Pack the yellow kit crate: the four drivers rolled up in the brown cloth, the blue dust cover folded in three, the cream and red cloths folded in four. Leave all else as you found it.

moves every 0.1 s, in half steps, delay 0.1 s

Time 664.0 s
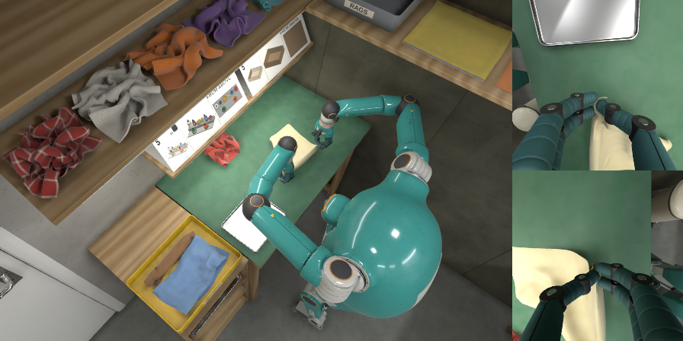C560 R578836484499600501572502430000t500494643i512506645m488507645e653774485 L533836439499600500428499570000t500506643i512492645m488492645e506768371

R482458514504490505500 L495456504502490504500
R481458516504492505500 L495458504503492502500
R481458516502492504500 L495460504503492502500
R481458516503492502500 L495460504504492505500
R479460515504492505500i500491496 L496460505504492505500
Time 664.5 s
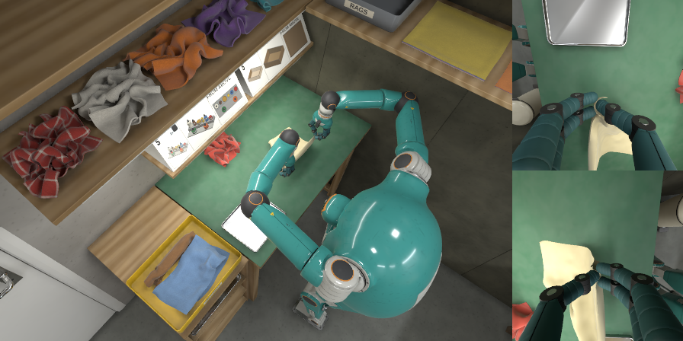C560 R573824488494600504577507437000t500494643i512506645m488507645e651770486 L532824440495600503423494563000t500506643i512492645m488492645e505761370

R479460515504492505500 L495460504502492504500
R479460515503492502500 L496460502502492504500
R478460516503492502500 L496460502504492505500
R478460516504490505500 L499460502502492504500
R478462516504488505500 L500460500502490504500
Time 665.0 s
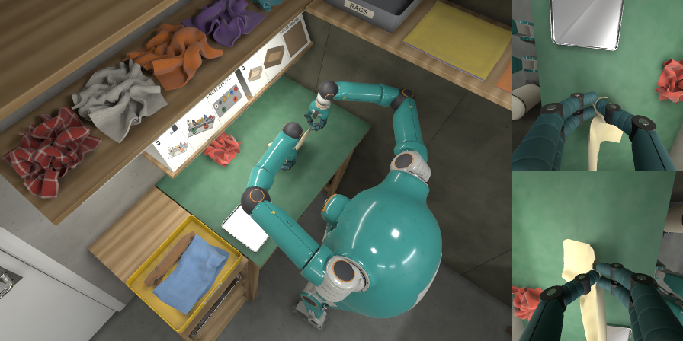C560 R567813492491599507582511443000t500494643i512506645m488507645e646767487 L530813441490599506419488557000t500506643i512492645m488492645e505754370

R477462515502486504500 L501462498502488504500
R475462514500486503500 L502462497500488503500
R473460513500484503500 L504462495500486503500
R471462509503482502500 L504462495500486503500
R471462506503482502500 L506462495500486503500
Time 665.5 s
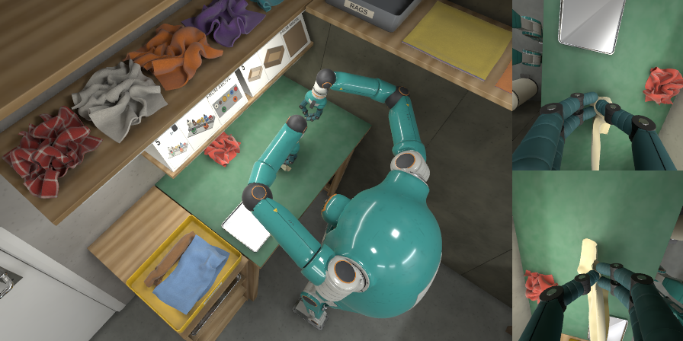C560 R561802497486599506588515455000t500494643i512506645m488507645e640764487 L531802441486599506413485547000t500506643i512492645m488492645e506747370

R469464505500484503500 L506464492500486503500
R469464505500484503500 L506464492500488503500
R468466504500482503500 L505466489499488502500
R466466503502482501500 L505466489499486502500
R464468501503484502500 L507468490500486503500
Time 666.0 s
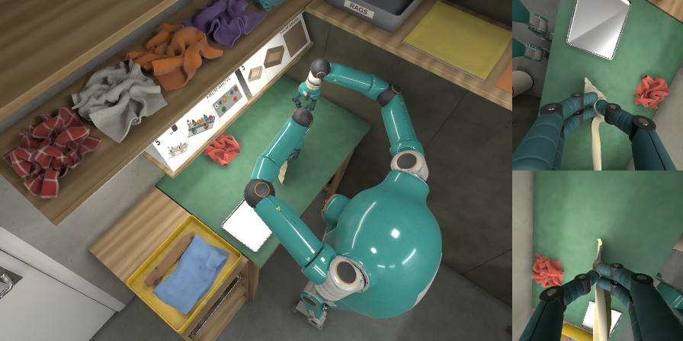C560 R552792498483598505594518470000t500494643i512506645m488506645e631762487 L532792439483598505408483536000t500506643i512492645m488492645e508741370

R463468500502482504500 L506468492500486503500
R461472499500480503500 L504472491500486503500
R460476498500480503500 L503476490500484503500e508472496
R458478497502480504500 L500480490499484502500e509470494
R456480496502480504500 L497480490499484502500e506474495
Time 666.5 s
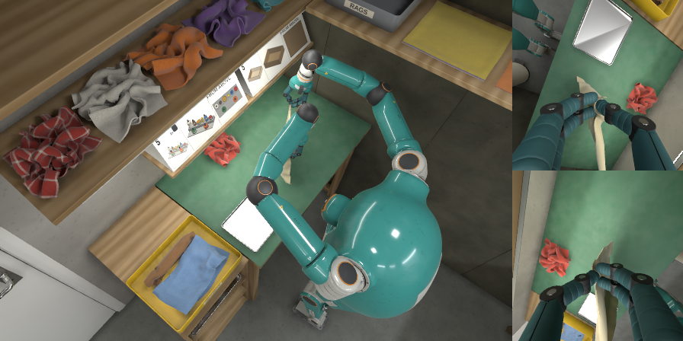C560 R542784498480598502597520487000t500494643i512506645m488506645e620758486 L533784436480598502405480523000t500506643i512492645m488492645e510735369

R455484494500480503500 L497484490498486499500e502482494
R454488492500482503500 L494486491500486497500
R455484487500482503500 L493484490498486499500
R456488486500484503500 L494488488498488499500
R456490483500484503500 L494490488498488499500
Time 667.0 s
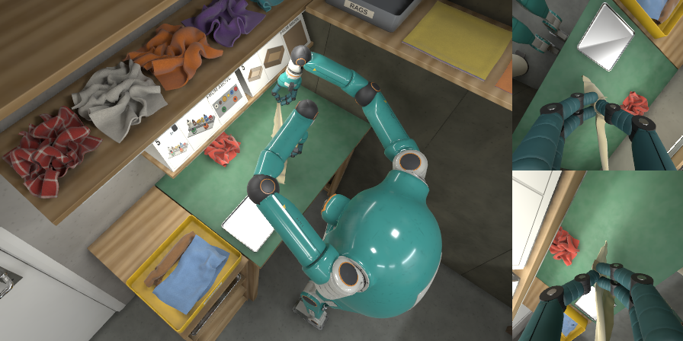C560 R529780496478597499597523505000t500494643i512506645m488506645e608755483 L532780433481598499402481510000t500506643i512492645m488492645e510730368

R456492483500484503500 L492492487501488498500e497484488
R457492481500484503500 L489492487501488498500e496480485
R456492478500484503500 L491492486498488499500e498482486
R456498478500484503500 L491496486498488499500e495490489
R458496480500486503500 L489496487498488499500
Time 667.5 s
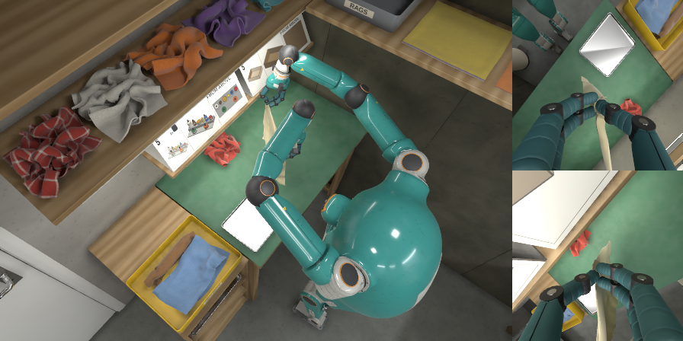C560 R517777491476597495595524520000t500494643i512506645m488506645e597752477 L530778430482598496402482499000t500506643i512492645m488492645e509726365

R467498484500488503500 L493500490498492499500
R477500488500492503500 L495500494500494500500
R487500493500496500500
L498500499
hold
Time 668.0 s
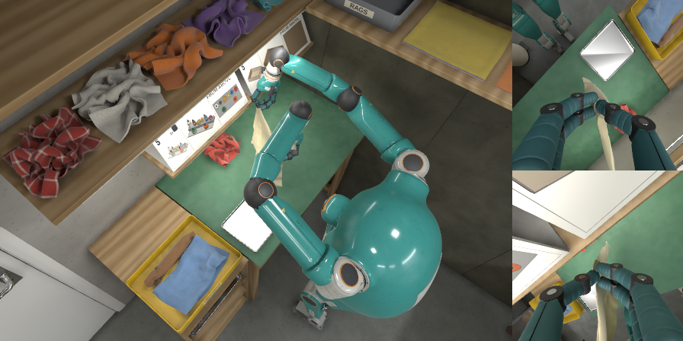C560 R510777487475597493592526529000t500494643i512506645m488506645e590750473 L528777427483598494402483492000t500506643i512492645m488492645e508726363

hold
hold
hold
hold
hold
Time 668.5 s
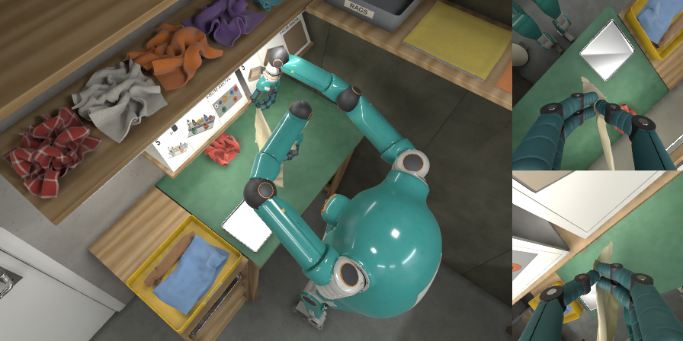C560 R509777487475597493592526529000t500494643i512506645m488506645e589750473 L528777427483598494402482492000t500506643i512492645m488492645e508726363

hold
hold
hold
hold
hold
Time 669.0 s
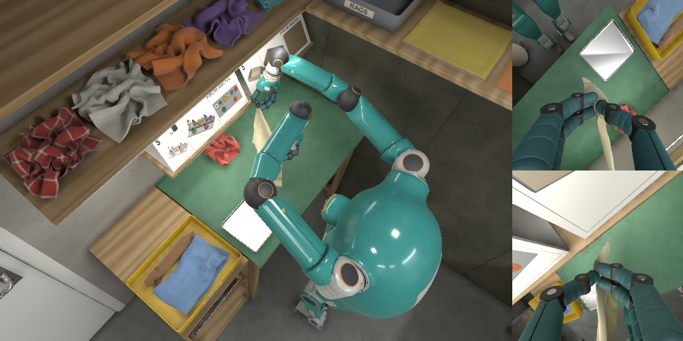C560 R510777487475597493592526529000t500494643i512506645m488506645e589750473 L528777427483598494402482492000t500506643i512492645m488492645e508726363

hold
hold
hold
hold
hold
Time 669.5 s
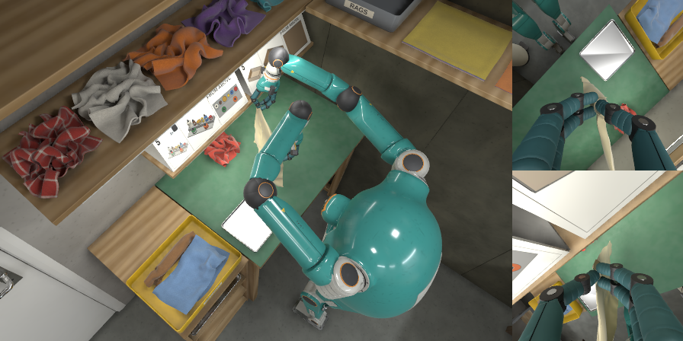C560 R510777487475597493592526529000t500494643i512506645m488506645e589750473 L528777427483598494402482492000t500506643i512492645m488492645e508726363

hold
hold
hold
hold
hold
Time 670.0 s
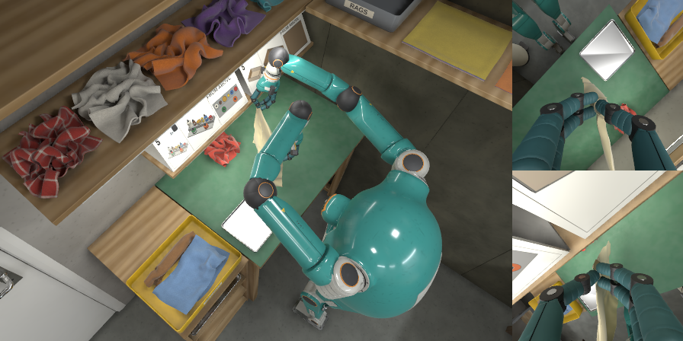C560 R510777487475597493592526529000t500494643i512506645m488506645e589750473 L528777427483598494402482492000t500506643i512492645m488492645e508726363

hold
hold
hold
hold
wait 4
L502500497500504497500
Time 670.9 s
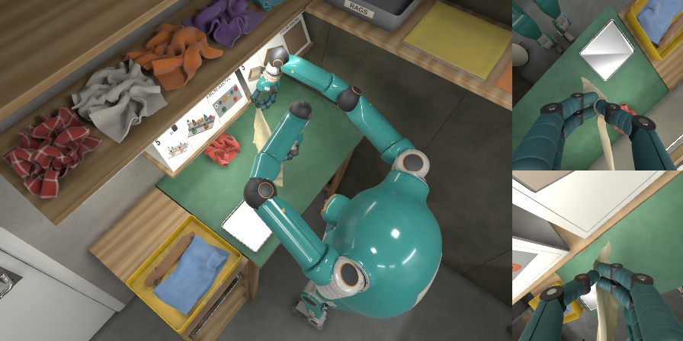C560 R510777487475597493592526529000t500494643i512506645m488506645e589750473 L528777427483598494402482492000t500506643i512492645m488492645e508726363

L502500494500508497500
L502500494498510499500
L501500496498510499500
L501502496498510499500
L502502494498510499500
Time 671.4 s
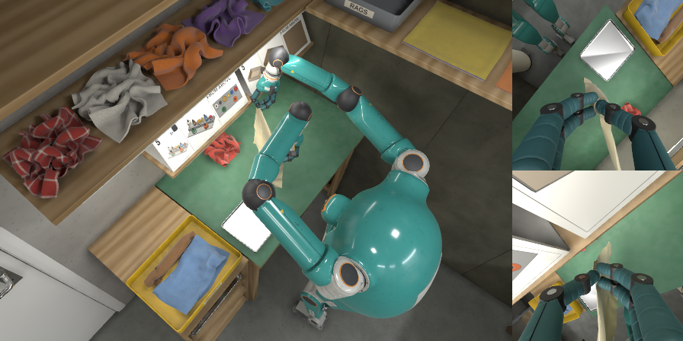C560 R510777487475597493592526529000t500494643i512506645m488506645e589750473 L528777426484599495401484499000t500506643i512492645m488492645e507726362

L502502494500510497500
L502500494500510497500
L502500494498510499500
L502500494498510499500
L499500502500496500500
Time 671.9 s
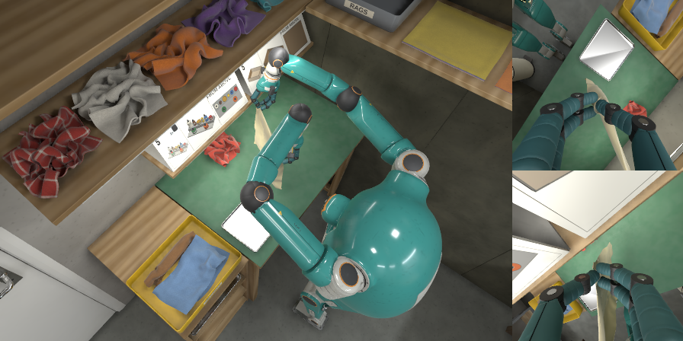C560 R509777487475597493592526529000t500494643i512506645m488506645e589750473 L529777425485599495401486509000t500506643i512492645m488492645e505726361

hold
hold
R500500500
hold
hold
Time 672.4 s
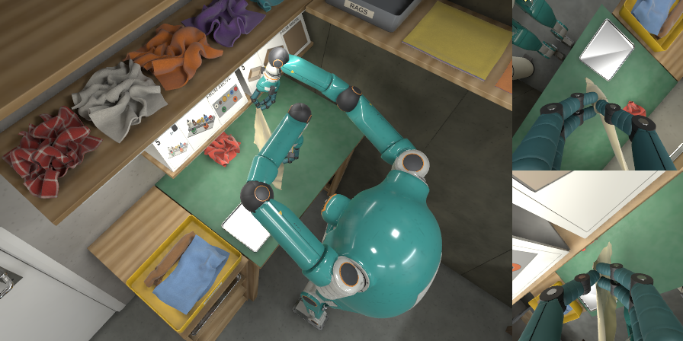C560 R510777487475597493592526529000t500494643i512506645m488506645e589750473 L529777425485599495401485506000t500506643i512492645m488492645e506726361

hold
hold
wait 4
R499506502 L499508502500502500500
R496512502 L498514503500506500500
R494520501 L495524504498510499500
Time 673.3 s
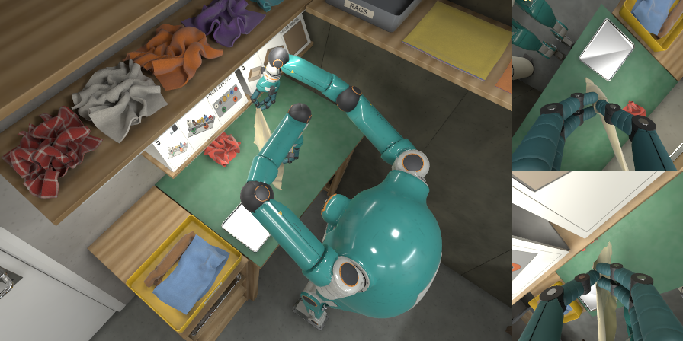C560 R509777487475597493592526529000t500494643i512506645m488506645e590751473 L529778425485599495401485507000t500506643i512492645m488492645e506727361

R494522501501500498500 L495528504500512497500
R496526502 L495532504500512497500
R496526502 L494532501498514499500
R498526503500500497500 L499534502500514497500
R499526502 L500534503500512497500
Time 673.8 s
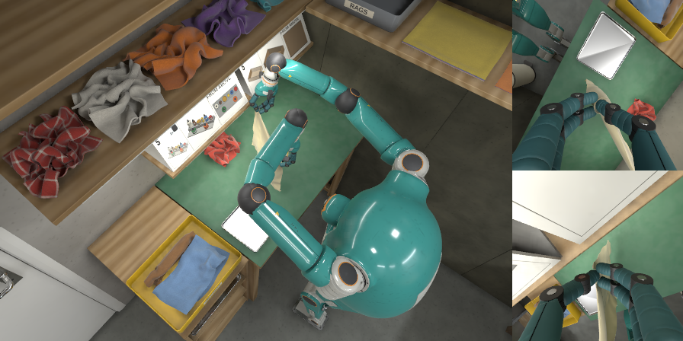C560 R508784487476597493592525529000t500494643i512506645m488506645e589754473 L527785426486599496402487518000t500506643i512492645m488492645e503731361

R502526501500502497500 L502532501500508497500
R508524503502502497500 L506530502501506496500
R514522505504500495500 L512528504502504494500
R520520507502500494500 L520524507502502494500
R524514508501500496500 L526516509
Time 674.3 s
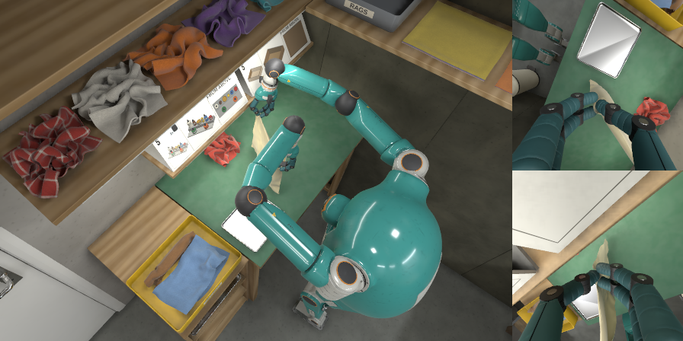C560 R510790488480598494593521529000t500494643i512506645m488506645e590757474 L529794427490599497404491525000t500506643i512492645m488492645e502737362

R530510509501500496500 L529510508501500496500
R530508509501500496500 L530508509
R529510508501500496500 L530510509501500496500
R529512508502500494500 L529512508501500496500
R529512511503500492500 L529514508502500497500
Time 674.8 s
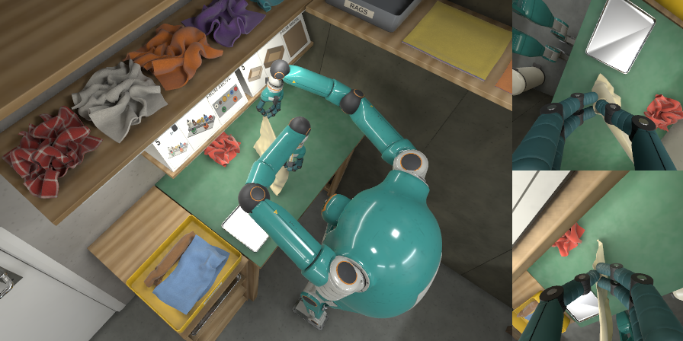C560 R517794490484599495594517529000t500494643i512506645m488506645e596759477 L537798429493600498403494525000t500506643i512492645m488492645e504739365

R527514510501500491500 L529514508502500497500
R527516510500500493500 L529514508501500496500
R526516509502500494500 L526516509501500496500
R526516509502500494500 L527516510502498497500
R526516509502500494500 L526518509502496497500
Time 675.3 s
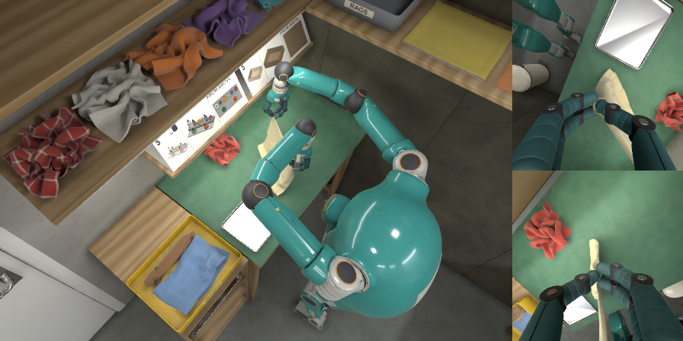C560 R525798493490599497595510529000t500494643i512506645m488506645e600761480 L544802432497600499403497525000t500506643i512492645m488492645e506741369

R527518507502500494500 L527518507
R526518509502500494500 L527518507500498497500
R526518509502500494500 L526518509501498496500
R524520508 L524520508501496498500
R524522508500500497500 L523522506
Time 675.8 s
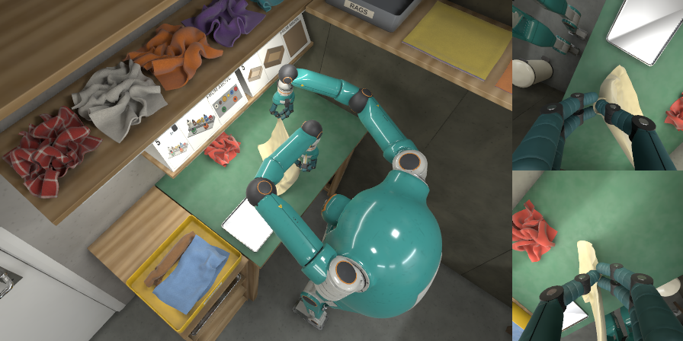C560 R532803495496600499595504529000t500494643i512506645m488506645e605763482 L552806434500600500403500523000t500506643i512492645m488492645e509744373

R524520508500500497500 L525522506500498500500
R523522509 L524522508
R521522508501500498500 L524522508500498500500
R523524506 L521524508
R521524505501500498500 L523524506500498500500
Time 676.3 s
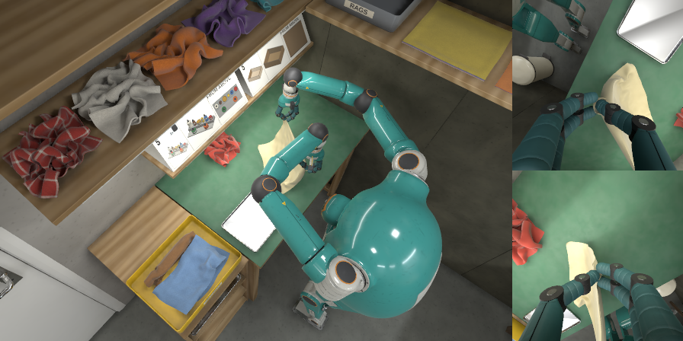C560 R539809497498600499596502529000t500494643i512506645m488506645e611766484 L558812436500600500402500520000t500506643i512492645m488492645e513747377

R521524508501500496500 L521524505
R520524507 L520526507501496498500
R520526507 L518526506
R519528508 L518526506500496500500
R517526507 L520526507500496500500
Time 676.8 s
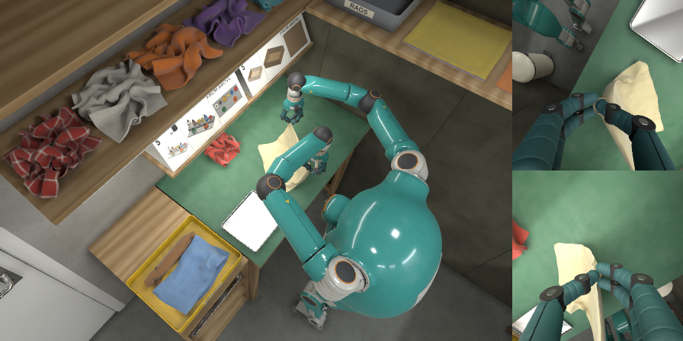C560 R545815499500600500596500530000t500494643i512506645m488506645e617769485 L564819438500600501402500518000t500506643i512492645m488492645e517751380

R516528504 L518528506500496500500
R516526504 L515526503500496500500
R512522504 L512522504500496500500
R508516503 L509516501
R503510502 L504510501
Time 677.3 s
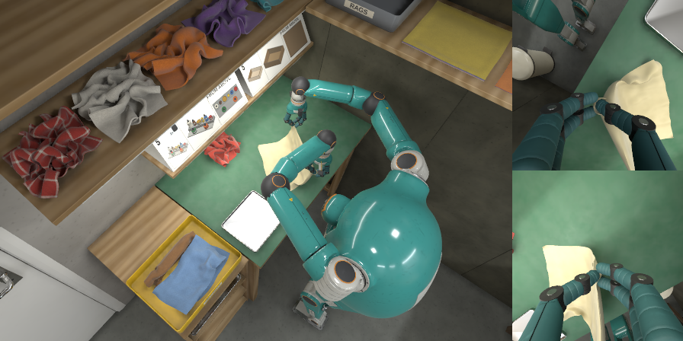C560 R549822500500600500596500530000t500494643i512506645m488506645e621772486 L568826439500600500401500514000t500506643i512492645m488492645e521755383

R502502501
R500500500 L500500500
hold
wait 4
R494500501 L494500501500498500500
R488502503 L489502502501496498500
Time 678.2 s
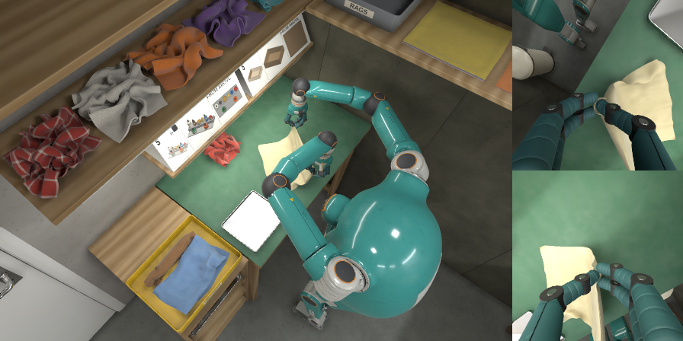C560 R549824501500600500596500530000t500494643i512506645m488506645e622772486 L569828439500600500401500514000t500506643i512492645m488492645e521756383

R480506503 L480506500501494496500
R477510501 L476510500501494496500
R476512500502500501500 L474512499500496497500
R477514498 L477512498500496497500
R478516496 L477512498501494496500
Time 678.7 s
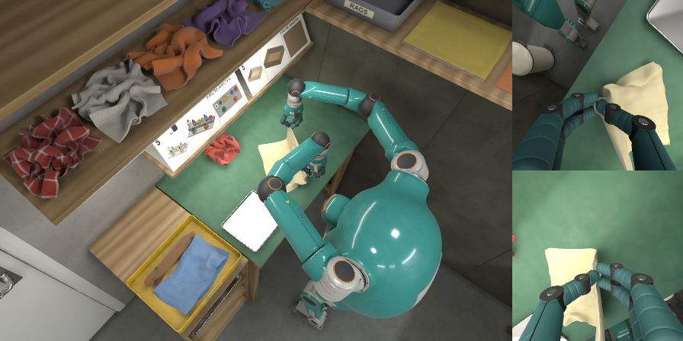C560 R544826501500600500595500530000t500494643i512506645m488506645e617773485 L564829439503600501400502509000t500506643i512492645m488492645e518757381

R478516496 L478516496501494496500
R479518495 L479518492501496496500
R480518493 L480516493502496497500
R480520493 L482516494502496497500
R482520494 L480518493501496496500
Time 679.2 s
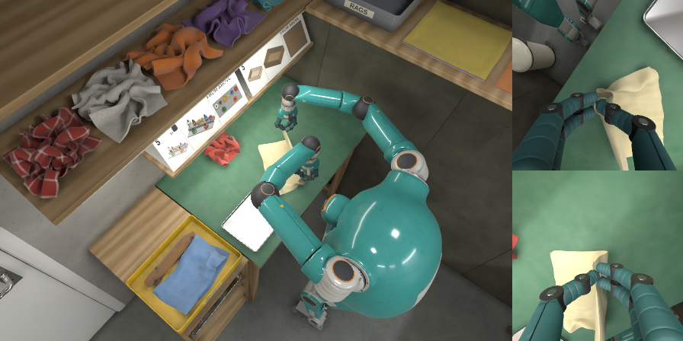C560 R539830500500600500595500530000t500494643i512506645m488506645e611776483 L558834438506600502400506505000t500506643i512492645m488492645e512760377

R483520493 L480518493501496496500
R483518493 L483518493501496496500
R480518493 L480518493501496496500
R480520493 L480518493501498496500
R482520494 L480518493501498496500
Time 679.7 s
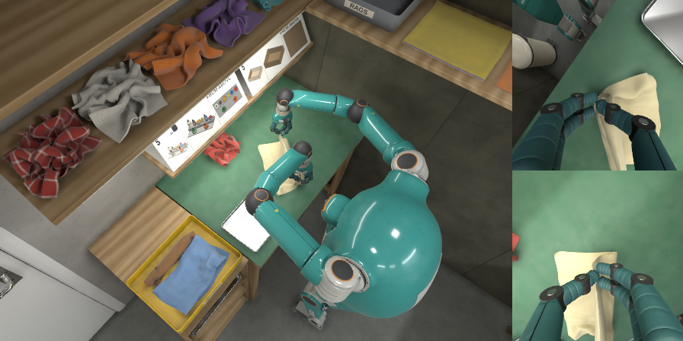C560 R533836498500600500595500530000t500494643i512506645m488506645e606778480 L553838436510599503401510501000t500506643i512492645m488492645e508764373

R482518494 L479516495501496496500
R479518495 L479516495501496496500
R479518495 L480516493501496496500
R480518493 L480516493502496494500
R480518493 L480516493502496494500
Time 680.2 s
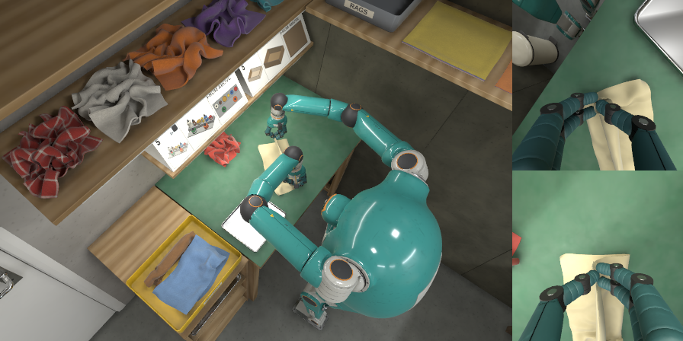C560 R528841496500600500595500530000t500494643i512506645m488506645e600780477 L547843435514599504401514498000t500506643i512492645m488492645e504768369

R480518493 L479516495501496496500
R482518494 L479516495501496496500
R480518493 L480516493502496494500
R479518495 L479514492502496494500t500489495
R477516494 L479514492502496494500
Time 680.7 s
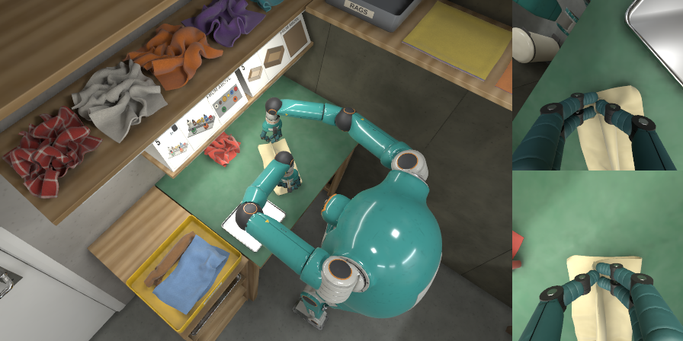C560 R523846495500600500595500530000t500494643i512506645m488506645e594782474 L542847433519598506402520494000t500506643i512492645m488492645e500772364

R480516493 L477514494499496494500
R479516492 L477514494499494494500i500509497m500510496
R477516494 L480512493500494493500
R482512494 L482508494501494496500
R488508496 L485506497500496497500t500488494m500511496
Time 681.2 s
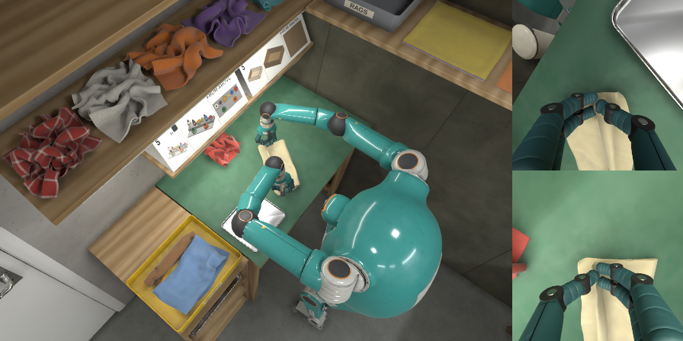C560 R517850493500600500595500530000t500494643i512506645m488506645e587783468 L536851431525597508404525490000t500505643i512492645m488492645e497775359

R494504498 L494504498i500510496
hold
hold
Lm500511495
hold
R500504500 L499502502501500498500
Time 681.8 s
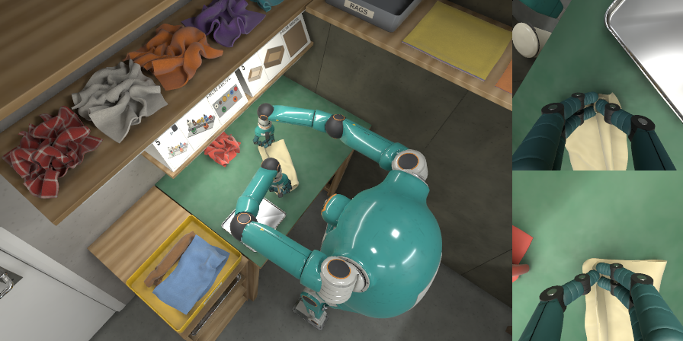C560 R515851492500600500595500530000t500494643i512506645m488506645e585783466 L534852431526596508404527488000t500506643i512493645m488492646e496776358

R500506497 L498504503
R500508497498500499500 L496504502
R500506497 L498504503
R500504497
hold
